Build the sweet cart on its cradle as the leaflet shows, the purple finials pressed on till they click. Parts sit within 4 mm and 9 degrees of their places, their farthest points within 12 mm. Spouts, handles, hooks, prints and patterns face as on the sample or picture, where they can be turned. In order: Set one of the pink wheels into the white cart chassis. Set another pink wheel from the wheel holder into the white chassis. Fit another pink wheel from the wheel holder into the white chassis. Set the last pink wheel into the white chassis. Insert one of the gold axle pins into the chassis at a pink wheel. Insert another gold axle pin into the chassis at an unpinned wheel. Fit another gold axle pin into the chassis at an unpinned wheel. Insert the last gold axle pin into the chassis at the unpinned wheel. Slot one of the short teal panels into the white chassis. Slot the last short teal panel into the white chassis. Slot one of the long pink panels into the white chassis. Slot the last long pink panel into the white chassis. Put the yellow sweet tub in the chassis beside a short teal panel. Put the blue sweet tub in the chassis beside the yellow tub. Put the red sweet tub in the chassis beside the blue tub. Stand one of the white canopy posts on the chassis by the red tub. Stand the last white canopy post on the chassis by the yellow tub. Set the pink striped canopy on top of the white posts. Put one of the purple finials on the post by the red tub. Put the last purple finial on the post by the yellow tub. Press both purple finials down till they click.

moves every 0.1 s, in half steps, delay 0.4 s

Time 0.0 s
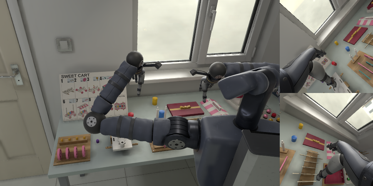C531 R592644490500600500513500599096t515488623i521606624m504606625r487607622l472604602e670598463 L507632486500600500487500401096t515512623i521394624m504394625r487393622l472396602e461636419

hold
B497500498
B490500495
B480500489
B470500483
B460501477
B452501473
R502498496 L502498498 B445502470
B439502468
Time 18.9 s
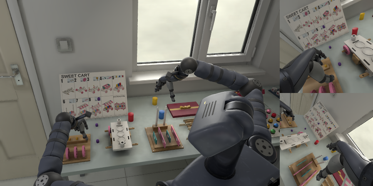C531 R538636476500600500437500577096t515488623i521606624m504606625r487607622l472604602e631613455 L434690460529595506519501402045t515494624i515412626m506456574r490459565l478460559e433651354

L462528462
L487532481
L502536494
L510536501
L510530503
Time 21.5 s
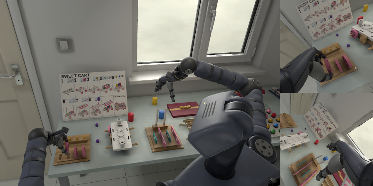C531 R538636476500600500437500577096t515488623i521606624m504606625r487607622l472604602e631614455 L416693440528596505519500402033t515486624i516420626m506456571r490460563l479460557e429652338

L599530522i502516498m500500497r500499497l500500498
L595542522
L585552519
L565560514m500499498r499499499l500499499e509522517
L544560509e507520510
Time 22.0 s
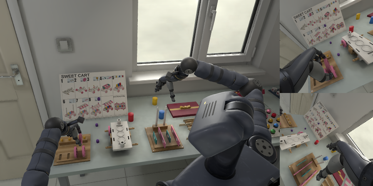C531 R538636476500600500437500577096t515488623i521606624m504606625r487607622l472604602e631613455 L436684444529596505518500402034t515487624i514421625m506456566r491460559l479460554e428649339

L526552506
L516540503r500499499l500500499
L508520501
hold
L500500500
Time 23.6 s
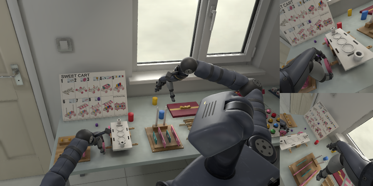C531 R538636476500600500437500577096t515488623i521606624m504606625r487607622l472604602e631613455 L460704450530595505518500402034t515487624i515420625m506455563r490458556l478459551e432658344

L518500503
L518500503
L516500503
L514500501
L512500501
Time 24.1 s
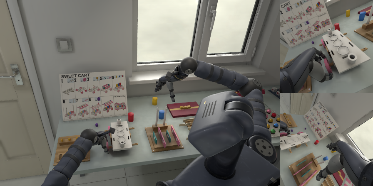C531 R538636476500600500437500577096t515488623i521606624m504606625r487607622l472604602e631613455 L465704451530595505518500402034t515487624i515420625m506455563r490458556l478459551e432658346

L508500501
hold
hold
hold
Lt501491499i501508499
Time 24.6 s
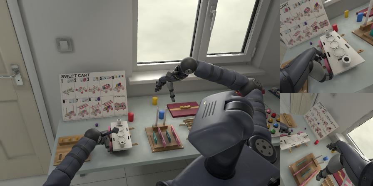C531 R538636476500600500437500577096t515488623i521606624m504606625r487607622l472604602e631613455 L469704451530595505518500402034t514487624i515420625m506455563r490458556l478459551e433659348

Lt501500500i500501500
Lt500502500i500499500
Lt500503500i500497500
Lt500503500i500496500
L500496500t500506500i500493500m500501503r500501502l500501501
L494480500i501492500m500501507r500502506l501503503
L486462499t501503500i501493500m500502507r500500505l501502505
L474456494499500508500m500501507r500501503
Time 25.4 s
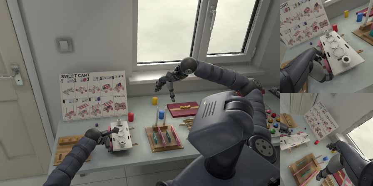C531 R538636476500600500437500577096t515488623i521606624m504606625r487607622l472604602e631613455 L469704451530595505518500402037t514489624i515418625m506455563r490458556l478459551e433659348

L461458489497500520500i500501500m500500505r500500502
L441466486494500528500r500500502l500499503e488460493
L427478483494500534500m500499502r500500502l500500504
L419488481494500536500r500500502l500500503
L419494481494500536500i500501500r500500502
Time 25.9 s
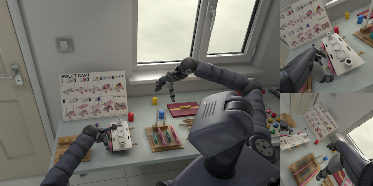C531 R538636476500600500437500577096t515488623i521606624m504606625r487607622l472604602e631613455 L466698451528596505518500402046t515494624i515410625m506457570r490459561l479461555e432656347

L417498481494498538500r500500502
L419504483494498536500
L429516483494500532500
L443526486494500528500r500500501
L464532492495500518500
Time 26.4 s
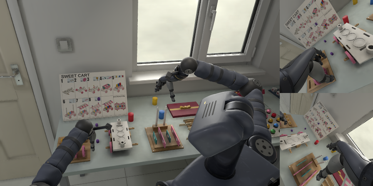C531 R538636476500600500437500577096t515488623i521606624m504606625r487607622l472604602e631613455 L446693446498600500518500402046t515495624i515412625m506456574r490459564l479461559e429648344

L482536497498500508500
L490536499
L492532499e500506496
L496518498
L498504498
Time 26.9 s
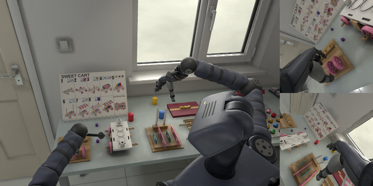C531 R538636476500600500437500577096t515488623i521606624m504606625r487607622l472604602e631613455 L428697442472596495519500402045t515495624i515412625m506456574r490459566l479461559e429648342

hold
hold
Lt500495500i500505500
L500500500500498500500
Li500505500
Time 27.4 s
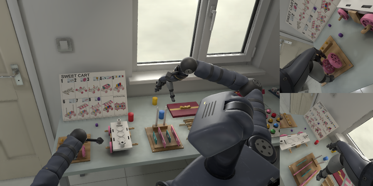C531 R538636476500600500437500577096t515488623i521606624m504606625r487607622l472604602e631614455 L426703442471596494519500402045t515494624i515412625m506456574r490459566l479461559e429650341

Lt500496500i500505500
Lt500496500i500505500
Li500505500
L500500500500502500500i500503500
L500496500t501491499i501509499m500500498r500500498l500500498
L500480500t501485498i501514498m500500497r500500497
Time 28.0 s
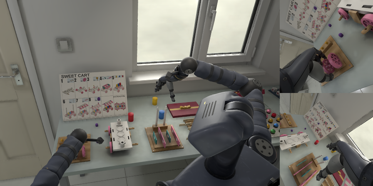C531 R538636476500600500437500577096t515488623i521606624m504606625r487607622l472604602e631613455 L426704442471596494519500402037t515490624i515418625m506456574r490459566l479461559e429650342

L502460500t501485498i501515498m500500497l501500497
L506440502t500483498i501517498m500500497r500500497
L513426509m500500497r500500497l501499498
L535418520m500500497l501499498
L554422533t501483498m500500497r500500497l500500498e509468547
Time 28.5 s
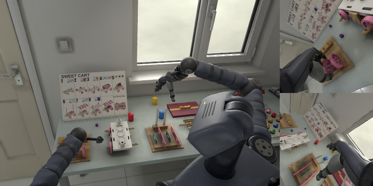C531 R538636476500600500437500577096t515488623i521606624m504606625r487607622l472604602e631614455 L426701442471596495518500402034t515487624i515421625m506456572r490459564l478461558e429649341

L573438545m500500497l500500498e516472561
L587460552m500500497r500500497l500500498e524480572
L595482556
L595494558i502517497m500500497r499499498l500499498
L597504558
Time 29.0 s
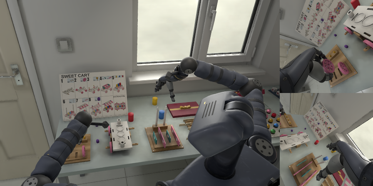C531 R538636476500600500437500577096t515488623i521606624m504606625r487607622l472604602e631613455 L435681447471596495518500402034t515487624i515421625m506456567r491460560l479460554e429643347

L595512556
L595518556m500499499r500499499l500499499e554504572
L595520556502502500500e560500572
L595522556
L595526556r500498499
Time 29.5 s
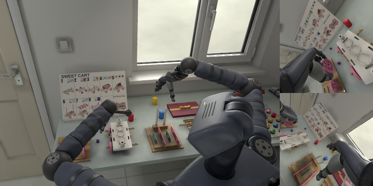C531 R538636476500600500437500577096t515488623i521606624m504606625r487607622l472604602e631614455 L460678462471596494519500402034t515487624i515421625m506456563r490459557l479459552e439641368

L593528556
L591532554
L587538554e587510552
L579544551
L556550538
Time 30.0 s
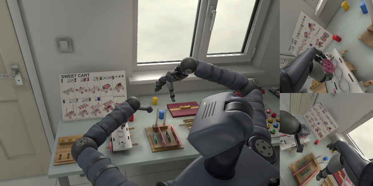C531 R538636476500600500437500577096t515488623i521606624m504606625r487607622l472604602e631614455 L486684478471596495518500402034t515487624i515421625m506455562r490457556l478458551e456642388

L531556522
L503550508
L492540499
L488522497
hold
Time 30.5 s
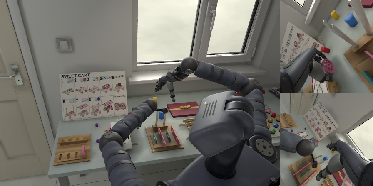C531 R539636476500600500437500577096t515488623i521606624m504606625r487607622l472604602e631613455 L505696490471596495518500402034t515487624i515421625m506455562r490457556l478458551e478647400

L500500500
hold
hold
L496502500500498498500
L490504497
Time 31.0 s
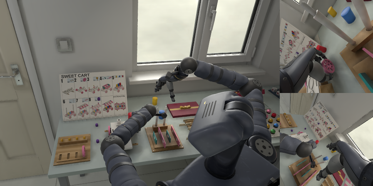C531 R538636476500600500437500577096t515488623i521606624m504606625r487607622l472604602e631613455 L504703491471596495518500402034t515487624i515421625m506455562r490457556l478458551e480651400

L490502497
L492500498
L488500497t502483498
L482500497
L478500497
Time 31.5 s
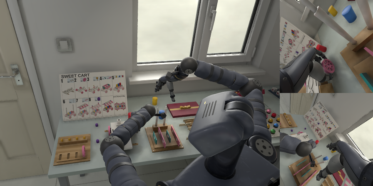C531 R538636476500600500437500577096t515488623i521606624m504606625r487607622l472604602e631613455 L503704490472596495519500402034t515487624i515421625m506455562r490457556l478458551e479652400

L480500497
L482500497
L482500495
L484500495
L484498497
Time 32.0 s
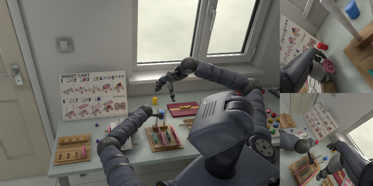C531 R538636476500600500437500577096t515488623i521606624m504606625r487607622l472604602e631613455 L499704490472596495519500402034t515488624i515421625m506455562r490457556l478458551e476652398

L484498497e490490499
L488500497e490492497
L492500499
hold
L498498500
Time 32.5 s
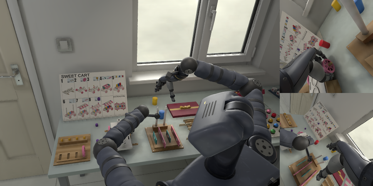C531 R538636476500600500437500577096t515488623i521606624m504606625r487607622l472604602e631613455 L495704489472596495519500402034t515488624i515421625m506455562r490457556l478458551e473652397

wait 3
L500500500500498500500t500491499i500508499
Lt499500500i500501500
Lt500502500i500499500
Lt500503500i500497500
Lt500503500i500496500
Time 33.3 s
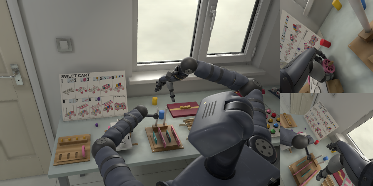C531 R538636476500600500437500577096t515488623i521606624m504606625r487607622l472604602e631614455 L493704489472596495519500402034t516488624i515421625m506455562r490457556l478458551e472651396

L502496500t500506500i500493500m500501503r500501502l500501501
L506480500t500504500m500501506r500504504l501503503
L510462501t500502500m500500507r500501505l500501504
L506446496m500500506r500501503l500501503
L495440488m500500506r500499505l500500506
L470440472
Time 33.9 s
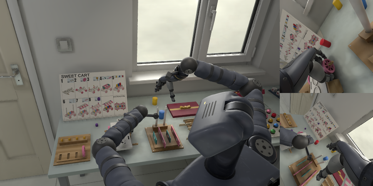C531 R538636476500600500437500577096t515488623i521606624m504606625r487607622l472604602e631614455 L493704489472596495519500402042t515492624i515416625m506455563r490457556l478458551e472651397

L445450454
L428464441m500500501r500500502e421482449
L420480435e418490437
L418490433r500501501e422498431
L418498433498502500500r500501501e428502427
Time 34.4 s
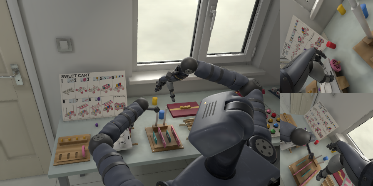C531 R539636476500600500437500577096t515488623i521606624m504606625r487607622l472604602e631614455 L492690486472596495519500402045t515494624i515412625m506456573r490459563l478461558e468645395

L418504435e435504424
L418506435e443502424
L418510435e449500423
L418514437
L418520437
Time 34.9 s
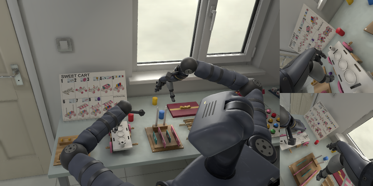C531 R538636476500600500437500577096t515488623i521606624m504606625r487607622l472604602e631613455 L471685469472596495519501402045t515494624i515412625m506456574r490459565l478460559e447643378

L422528441
L435540452
L452546467500500502500
L471546482
L484540493
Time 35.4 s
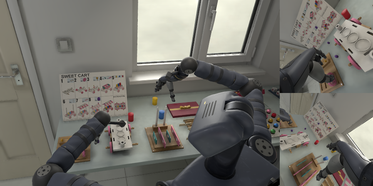C531 R538636476500600500437500577096t515488623i521606624m504606625r487607622l472604602e631613455 L449688451472596495518500402045t515494624i515412625m506456574r490460566l478460559e433645356

L488534499
L490530499
L494518500
hold
hold
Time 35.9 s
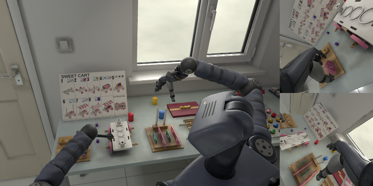C531 R538636476500600500437500577096t515488623i521606624m504606625r487607622l472604602e631613455 L437699444471596495518500402045t515494624i515412625m506456574r490460566l478460559e430649345

hold
L500498500500498500500t500495500i500505500
hold
Li500505500
Lt500496500i500505500
Lt500496500i500505500
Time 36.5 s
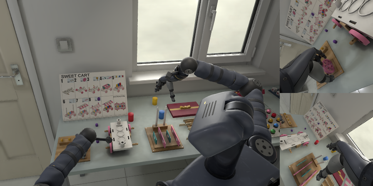C531 R538636476500600500437500577096t515488623i521606624m504606625r487607622l472604602e631613455 L436703443471596495518500402045t515494624i515412625m506456574r490460566l478460559e430651345

L500498500i500505500
L502484500500502500500t500498500i500503500e498486502
L506466500t501491499i501509499m500500498r500500498l501500498
L522456503t501485498i501514498m500500497r500500497
L546456509t500484498i501515498m500500497l501500497
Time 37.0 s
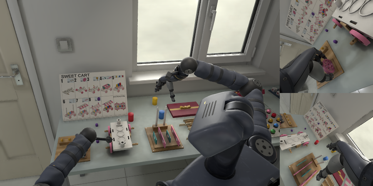C531 R538636476500600500437500577096t515488623i521606624m504606625r487607622l472604602e631613455 L436703443471596495519500402036t515489624i515419625m506456574r490460566l478460559e430651345

L571456515t500483498i501517498m500500497r500500497
L591458518m500500497r500500497l500500498
L599462520m500500497l500500498e520484559
L599464522t501483498m500500497r500500497l500500498
L599466520
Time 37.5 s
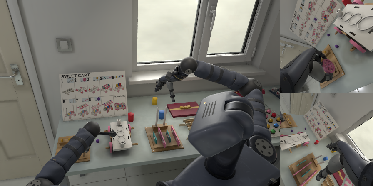C531 R538636476500600500437500577096t515488623i521606624m504606625r487607622l472604602e631613455 L442694445471596495518500402034t515487624i515421625m506456571r490460563l479460557e430647347

L601468520m500500497r500499497l500499498
L603470521
L603474523m500500497l500499498e548482571
L603480523m500499498r499499498l500499498
L603490521
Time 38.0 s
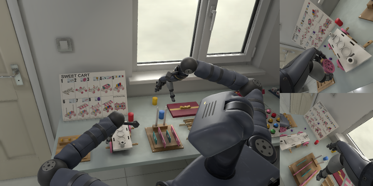C531 R538636476500600500437500577096t515488623i521606624m504606625r487607622l472604602e631613455 L469684450471596495518500402034t515487624i515421625m506456567r491460559l479460554e436644363

L601508520
L595528520r500498499
L577554515e554524539
L554576509e541532525
L526580506
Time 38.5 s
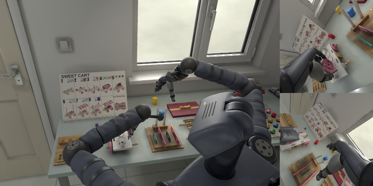C531 R538636476500600500437500577096t515488623i521606624m504606625r487607622l472604602e631614455 L497679456471596495518500402034t515487624i515421625m506455563r490458556l478459551e450641382

L506574502
L494558498
L488542497
L490520497
hold
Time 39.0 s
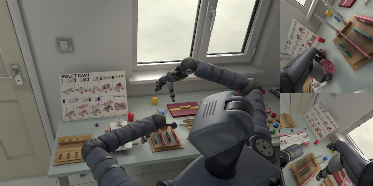C531 R538636476500600500437500577096t515488623i521606624m504606625r487607622l472604602e631613455 L512696459471596494519500402034t515487624i515421625m506455563r490457556l478459551e463648392

L500500500
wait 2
L494502498500500498500
L488502497500500496500
L488502499
L492500499
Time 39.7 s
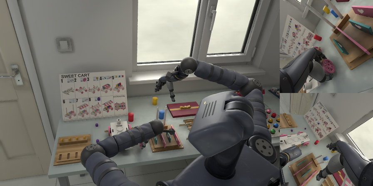C531 R538636476500600500437500577096t515488623i521606624m504606625r487607622l472604602e631613455 L510703459471596495518500402034t515487624i515421625m506455563r490457556l478459551e462654390

L488500497
L484500497
L480500497
L478500495
L480500495
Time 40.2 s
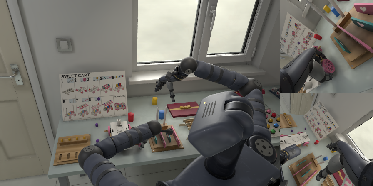C531 R538636476500600500437500577096t515488623i521606624m504606625r487607622l472604602e631613455 L508704459473596495518500402034t515487624i515421625m506455563r490457556l478459551e460654389

L482500497
L484500497
L484500497e490494493
L486500497e490492493
L486500497
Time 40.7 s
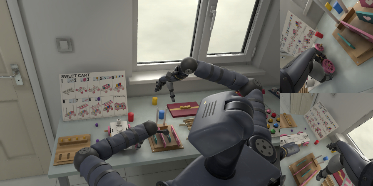C531 R538636476500600500437500577096t515488623i521606624m504606625r487607622l472604602e631613455 L503704458473596495518500402034t515487624i515421625m506455563r490457556l478459551e457654386

hold
hold
L500500500
hold
Lt500487499i501513498
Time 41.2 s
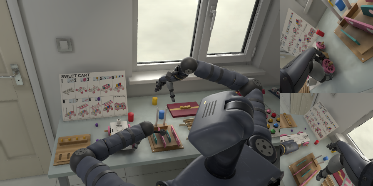C531 R538636476500600500437500577096t515488623i521606624m504606625r487607622l472604602e631613455 L499704457473596495518500402034t515487624i515421625m506455563r490457556l478459551e454653384

Lt500496500i500504500
L500500500500498500500t500501500i500499500
Lt500502500i500498500
L500500500500500500500t500503500i500497500
Lt500504500i500496500
L500498500t500506500i500493500m500501505r500502504l500500503
L504488500t500503500m500502507l500501503
L506474500i500494500m500502508r500502507l501502506
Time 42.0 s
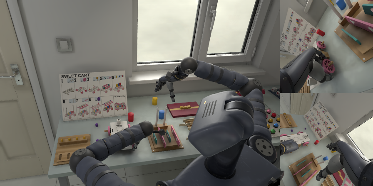C531 R538636476500600500437500577096t515488623i521606624m504606625r487607622l472604602e631613455 L499704457473596495519500402037t515489624i514419626m506455563r490457556l478459551e454653383

L508470502m500500506r500500504l500501503
L508474502i500495499m500499504r500500502l500500503
L504486500i500498499r500500502l500500502
Li500501500
Lm500500501r500500502
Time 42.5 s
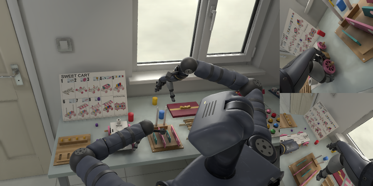C531 R538636476500600500437500577096t515488623i521606624m504606625r487607622l472604602e631613455 L500701457473596495519500402044t515494624i515414626m506457570r490459560l478460554e454652384

Lr500500502l501500501
L498496500t500496500i500505500r500501502l501501502
L492474501t500488500i500511500
L482450501502502498500i500511500
L456440501502502496500t500489500i500512500
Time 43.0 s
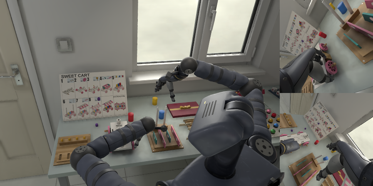C531 R538636476500600500437500577096t515488623i521606624m504606625r487607622l472604602e631613455 L501698457473596495519500402046t515494624i515411625m506456574r490459564l478460558e455650385

L426442503502500494500t500491500i500512500e454464461
L404456504502500494500t500492500i500508500
L391476505502500494500t500492500i500506500
L387492505502500494500t501499499i501504499l500500499
L387502505502500494500t501494499i501510498m500500498r500500498l500499498
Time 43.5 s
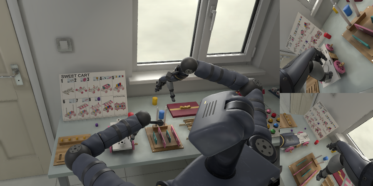C531 R539636476500600500437500577096t515488623i521606624m504606625r487607622l472604602e631613455 L494688458475597496518501402026t515482624i515425626m506456574r490460566l479461560e451647382

L387510505502500496500t500499500i500502500m500501500r499500500l500499500
L387514507502500496500t500494499i500505499m500500499r500500499l500500499
L387516505502500494500t499500501i499496501m500500501r500500501l500500501e479502459
L389518505502500494500e484502467
L389518505504500496500t500502501e488506471
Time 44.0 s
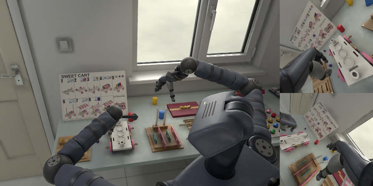C531 R538636476500600500437500577096t515488623i521606624m504606625r487607622l472604602e631614455 L465684459480598498518502402012t515473624i516437624m506456573r490460565l479461559e439644368

L389522505504500496500i500499500e493510484
L389522505504500494500e497508492
L391524505502500494500
L391528505502500496500
L399530506504502496500
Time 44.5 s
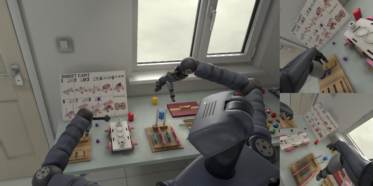C531 R538636476500600500437500577096t515488623i521606624m504606625r487607622l472604602e631613455 L434689461485599500518503402012t515472625i515434625m506457574r490460566l478461560e434645358

L420534505
L446538503502500498500
L472536502
L490532501
L502520500
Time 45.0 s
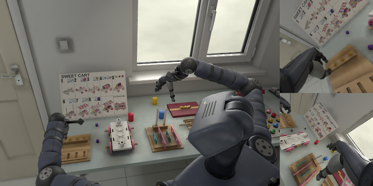C531 R538636476500600500437500577096t515488623i521606624m504606625r487607622l472604602e631613455 L406696462490599503518505402012t515472625i515434625m506456574r490460566l478461560e435648360

hold
hold
hold
Lt500495500i500503500
L500500500500498500500t500494500i500504500
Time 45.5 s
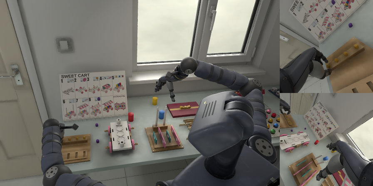C531 R538636476500600500437500577096t515488623i521606624m504606625r487607622l472604602e631613455 L401704463491599504518505402012t515473625i515434625m506456574r490460566l478461560e438652364

Lt500499500i500504500
Li500504500
Li500504500
Li500504500
L500500500500502500500i500505500
L500498500i500505500
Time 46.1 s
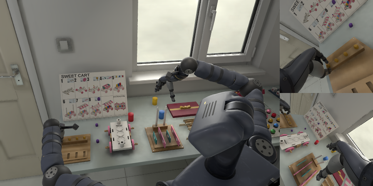C531 R538636476500600500437500577096t515488623i521606624m504606625r487607622l472604602e631613455 L401704463490599504519505402008t515470625i515438625m506457574r490460566l478461560e438652364

L500484500i500505500
L502468500i501505500
L512458505t500496499i500503499
L529458510t501492498i501505498m500500499r500500499l500500499
L557462520t501487497i501508496m500500497r500500497l501500497e496482500
